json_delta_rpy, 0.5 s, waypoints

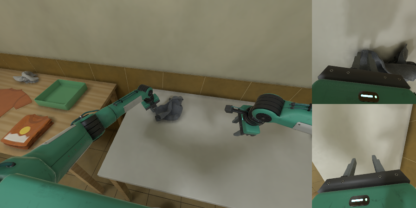R 553 -270 1022, 29 2 -96, 95 5 29, 50. L 765 156 818, 21 -22 -95, 64 -71 31, 21. Base. Head 12 46. Camera 133 15 1544, 68 14 -72, 20 -98 0

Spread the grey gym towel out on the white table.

{"right": {"position": {"x": 0.7, "y": -0.2, "z": -0.2}}, "left": {"position": {"x": 2.5, "y": -1.9, "z": -2.3}, "rotation": {"roll": -4.7, "pitch": -4.3, "yaw": 0.2}, "grip": 0.14}, "base": {"forward": 0.1, "left": 0.1, "turn_left": 0.0}, "head": {"pan": -0.1, "tilt": 0.0}}
